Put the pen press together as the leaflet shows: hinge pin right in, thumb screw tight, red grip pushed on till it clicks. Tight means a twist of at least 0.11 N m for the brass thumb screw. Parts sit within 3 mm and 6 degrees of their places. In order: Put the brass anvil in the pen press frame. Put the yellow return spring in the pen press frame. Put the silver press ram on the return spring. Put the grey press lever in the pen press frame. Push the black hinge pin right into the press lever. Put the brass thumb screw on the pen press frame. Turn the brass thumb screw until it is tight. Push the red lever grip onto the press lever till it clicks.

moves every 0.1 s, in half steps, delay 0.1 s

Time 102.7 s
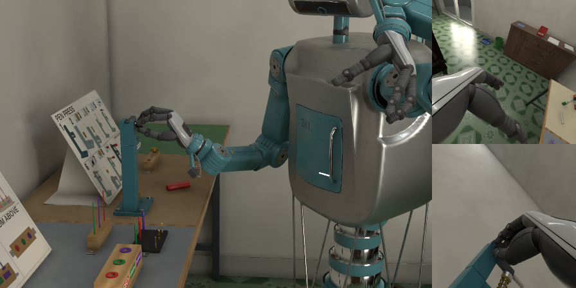C515 R451594658400499509499401483008t516534624i525555625m505557625e544627715 L561548508428562468440467573096t515512623i521394624m504394625e637540514

R494500500
Rt501519493i497490496
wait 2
Rt500510497i498495498m500495498
Rt501500500i501500500m500499500
Rt500499500i500501500m500501500
Rt500499500i500502500m500502500
Rt500498500i500502500m500503500
Rt500497500i500503500m500503500
Rt499491500i501512500m500509500
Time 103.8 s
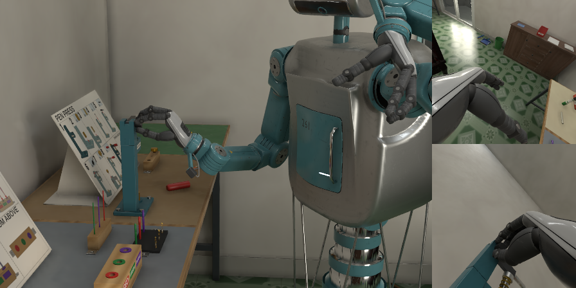C515 R450594658400499509499401483012t516532624i525557625m505559625e543627715 L561548508428562468440467573096t515512623i521394624m504394625e637540514

Rt499483500i499519499m501514500
Rt499480500i499515500m501513500
Rt499482500
Rt499487499
hold
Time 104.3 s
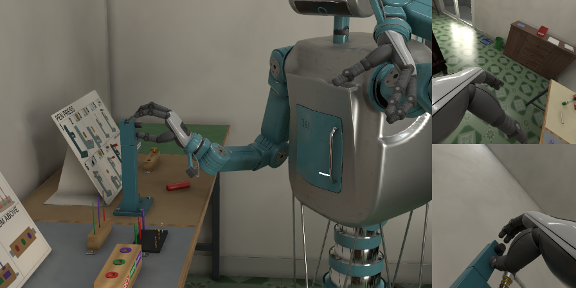C515 R449594658400499509499401483045t516515624i524575625m506574625e543627715 L561548508428562468440467573096t515512623i521394624m504394625e637540514

R506502500t499497500i500499500
R523502499t499500501
R541500497t500506501
R555500496500500500500t501509501
R550506505501502496500t501509500
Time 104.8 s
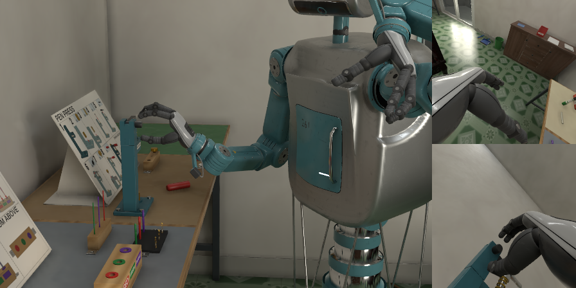C515 R454594658400499509499401483051t514510624i524575625m506575625e546627716 L561548508428562468440467573096t515512623i521394624m504394625e637540514

R532514521501506490500
R512522541502512483500
R500532557503516476500t500501500
R492540571504522472500
R486546583506526467500
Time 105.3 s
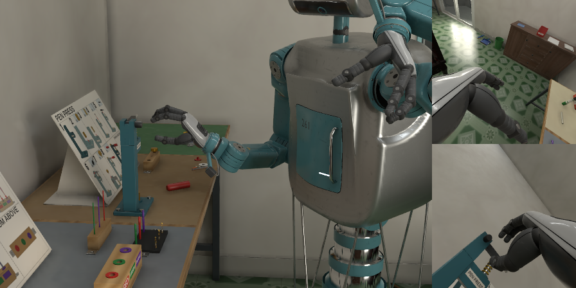C515 R461599666402511517486403482042t515518624i524575625m506575625e557626719 L561548508428562468440467573096t515512623i521394624m504394625e637540514

R485550590505528462500
R487550591504528460500
R485550590507530460500
R485550590507530460500
R484552591505530459500
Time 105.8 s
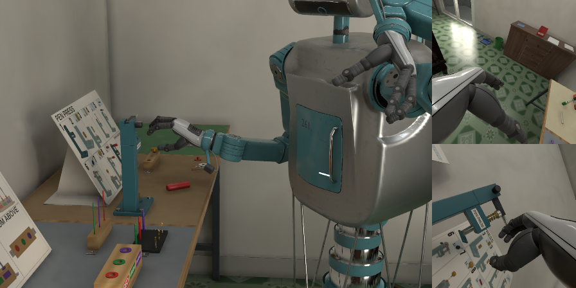C515 R457613689417539540452414485042t515518624i524575625m506575625e566624720 L561548508428562468440467573096t515512623i521394624m504394625e637540514

R484552591505530459500e481498509
R481550591504528460500e468496517
R481548594503526462500e464494521
R481542597500522462500e464490527
R483534601496520463500e463482537
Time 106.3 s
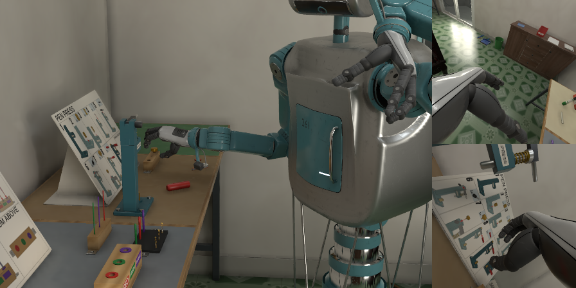C515 R454627714448562559422437498042t515518624i524575625m506575625e561623723 L561548508428562468440467573096t515512623i521394624m504394625e637540513

R485528605490516464500
R485522608486512465500
R483514610480506468500
R485506611475502471500
R486496612469500474500
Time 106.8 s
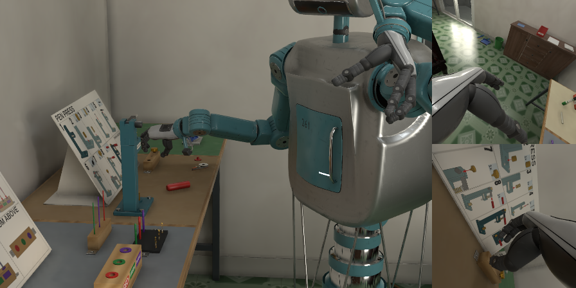C515 R451635742478579557407465512042t515518624i524575625m506575625e553616735 L561548508428562468440467573096t515512623i521394624m504394625e637540513

R488488614464496477500
R488482614458494481500
R489474612455492483500
R489470604456490486500
R488470592458490489500
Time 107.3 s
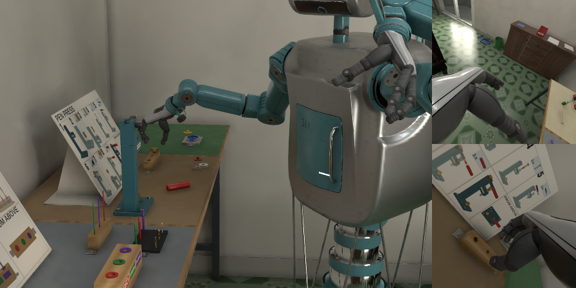C515 R449632771495596528402490516042t515518624i524575625m506575625e546600750 L561548508428562469440467573096t515512623i521394624m504394625e637540513

R492474574466492493500
R495482553474494495500
R497490530486496498500
R499496513
R500500503
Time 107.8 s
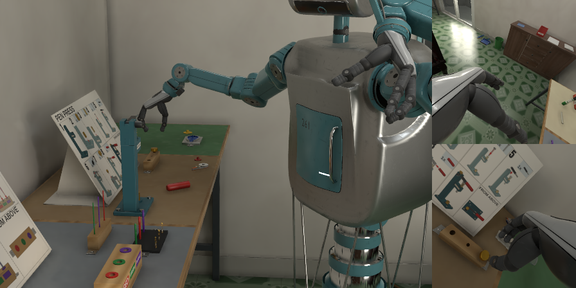C515 R447627787500600500401499510042t515518624i524575625m506575625e534587755 L561548508428562468440467573096t515512623i521394624m504394625e637540513

hold
hold
R500518500499500499500
R500536500
R499552501
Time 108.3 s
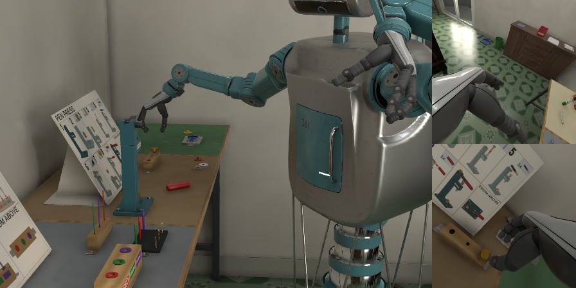C515 R447629787500600500401500510042t515518624i524575625m506575625e534588755 L561548508428562468440467573096t515512623i521394624m504394625e637540514

R500560500
R500558500
R501550501
R500538500
R500528500
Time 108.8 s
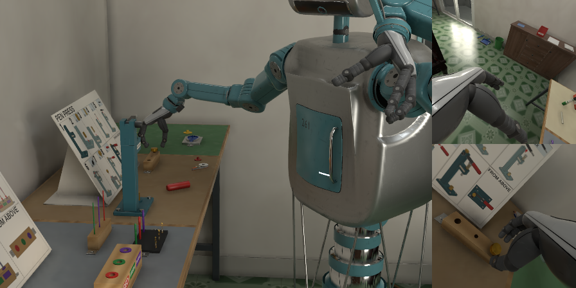C515 R447642787500600500401500510042t515518624i524575625m506575625e533592752 L561548508428562468440467573096t515512623i521394624m504394625e637540514

R500516500
R500506500
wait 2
Rt500502500i500497500m500497500
Rt500504500i500495500m500495500
Rt500504500i500495500
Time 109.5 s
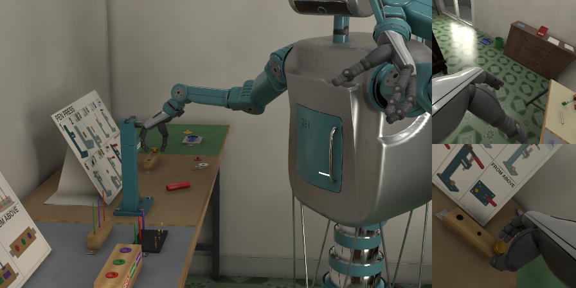C515 R447645787500600500401500510041t515519624i524574625m506575625e532593751 L561548508428562468440467573096t515512623i521394624m504394625e637540514

Rt500504500i500495500m500495500
Rt500504500i500495500m500495500
Rt500504500i500495500m500495500
Rt500504500i500495500m500495500
Rt500504500i500495500m500495500
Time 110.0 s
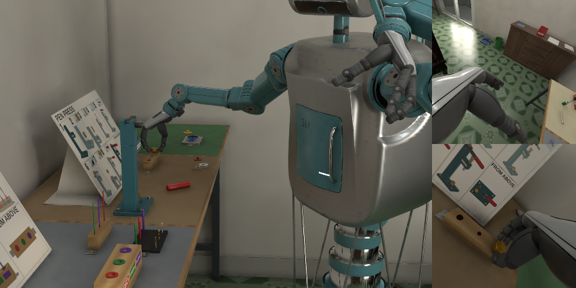C515 R447645787500600500401500510027t516524624i524566625m506567625e532593751 L561548508428562468440467573096t515512623i521394624m504394625e637540514

Rt500504500i500495500m500495500
Rt499504500i500495500m500495500
R501502501t500503499i499498499m500499499
R501502501t501510497i499495498m500496498
Rt501517495i498492497m500493496
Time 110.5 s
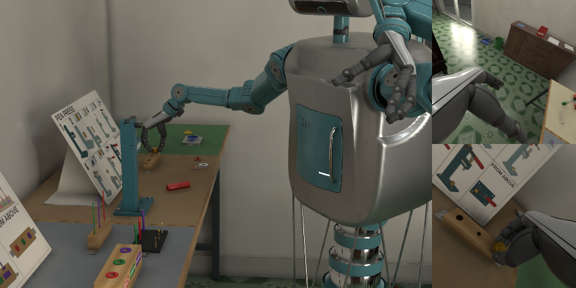C515 R447645787500600500401500510019t515528625i524561626m506562626e532593751 L561548508428562468440467573096t515512623i521394624m504394625e637540514

Rt502519494i498490497m500491496
Rm500490496
Ri498489497
hold
R500492500
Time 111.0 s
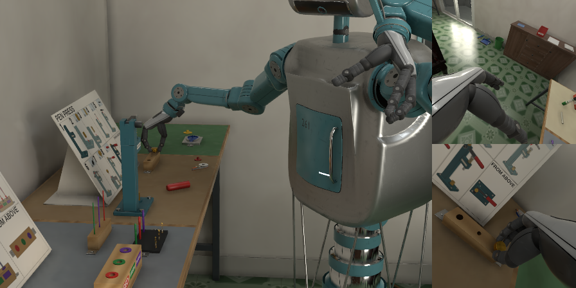C515 R447645787500600500401500510017t516530624i524561626m507562625e532593751 L561548508428562468440467573096t515512623i521394624m504394625e637540514

R500480500
R500462500
R501446496500498500500
R501442484500492500500
R503442467500484500500e516484512
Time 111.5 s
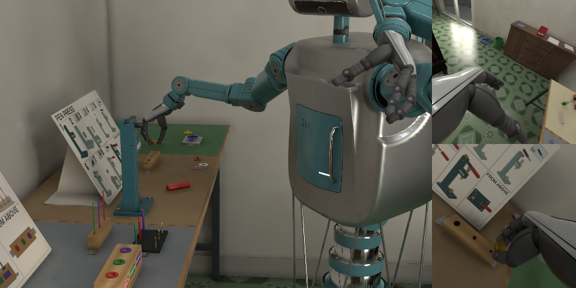C515 R447637787500600500400500509017t516529624i524561626m507561625e533591753 L561548508428562468440467573096t515512623i521394624m504394625e637540514

R505440450500476500500e519486512
R509430435500468500500
R511424426499462499500
R509420422499460499500
R509418422499458499500
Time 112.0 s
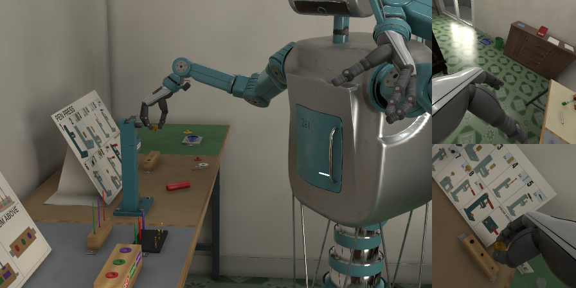C515 R449620772500600500401500483017t516529624i524561626m507561625e537588755 L561548508428562468440467573096t515512623i521394624m504394625e637540514

R511418420499458499500
R509418419499458499500
R509418419499458499500
R509422416499458499500
R506426413499456499500
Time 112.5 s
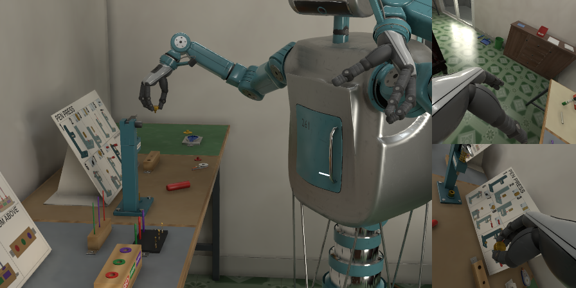C515 R451601753501600501412501452017t516529624i524561626m507561625e534582757 L561548508428562468440467573096t515512623i521394624m504394625e637540514

R505432409499456499500
R503438405499456499500
R501446398499456499500
R497456394499454501500
R494466391499454501500
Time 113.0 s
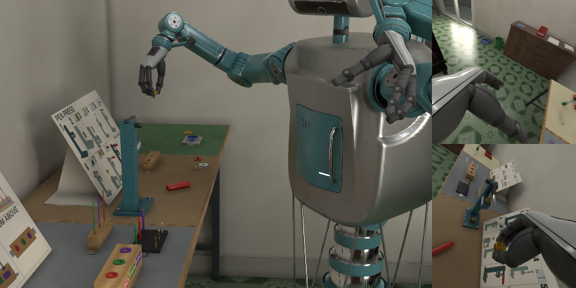C515 R452583726501600501441502419017t516529624i524561626m507561625e525571757 L561548508428562468440467573096t515512623i521394624m504394625e637540514

R493474390499456499500
R490482387499456499500
R487492387497456500500
R485502386497458500500e449418461
R484508387497460500500e444424449
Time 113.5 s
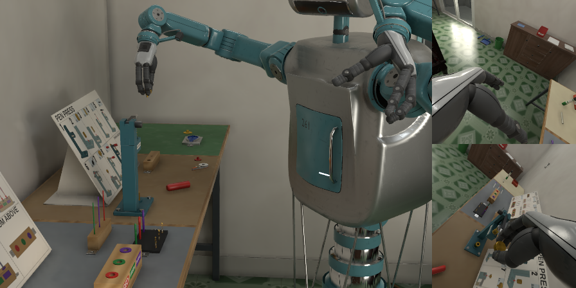C515 R450578698501600502477502403017t516529624i524561626m507561625e514551753 L561548508428562468439467573096t515512623i521394624m504394625e637540514

R481512388497460500500e436438436
R480512389499460501500e436444425
R481514393499462501500e436460419
R483512403499466501500
R488510421497472500500
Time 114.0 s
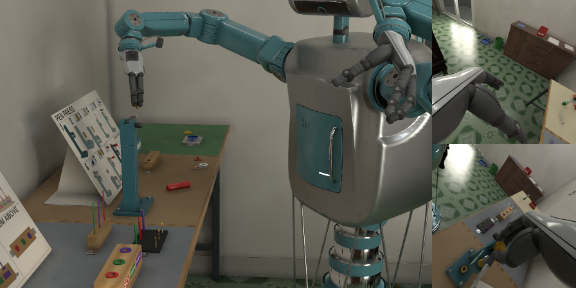C515 R446581669501600502512502401017t516529624i524561626m507561625e498535735 L561548508428562468439467573096t515512623i521394624m504394625e637540514

R491506445497480500500
R494504468499488501500
hold
R500500497
hold
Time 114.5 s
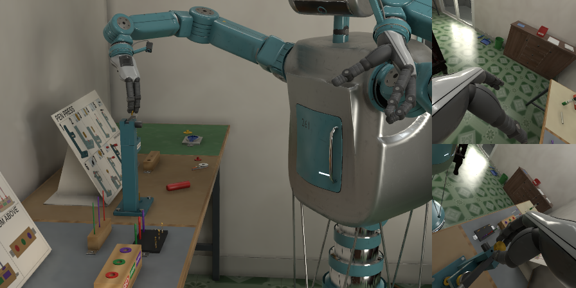C515 R444582659500600501525501403017t516529624i524561626m507561625e490533724 L561548508428562468440467573096t515512623i521394624m504394625e637540513

hold
R501508501
R502516504497500500500
R502518504
R501514501
R500510500
